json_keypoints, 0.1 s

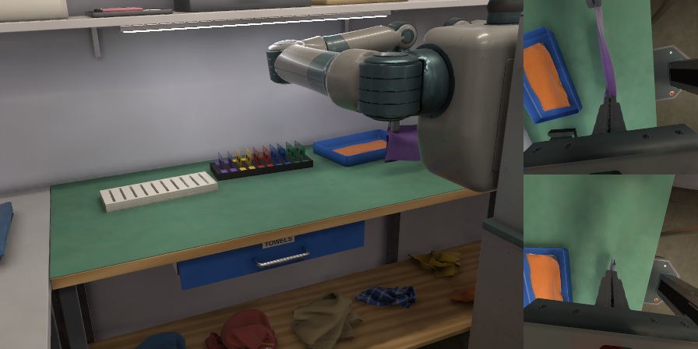R 486 -299 160, 2 -1 -100, -100 3 -2, 2. L 491 -99 160, 2 0 -100, -100 3 -2, 2. Base. Camera -659 789 534, 87 -35 -34, -39 -92 -4
{"right": {"points": [483.8, -298.1, 279.6, 496.7, -299.1, 159.8, 474.6, -298.4, 159.5]}, "left": {"points": [488.0, -99.1, 280.1, 479.7, -98.3, 159.9, 501.9, -99.1, 160.4]}, "base": [0.0, 0.0, 0.000]}

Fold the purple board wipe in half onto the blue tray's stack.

{"right": {"points": [511.9, -293.2, 285.7, 536.2, -294.6, 167.6, 512.8, -294.3, 165.1]}, "left": {"points": [513.0, -93.9, 285.2, 514.3, -93.8, 164.6, 538.7, -94.2, 167.4]}, "base": [-0.1, 0.1, 0.000]}
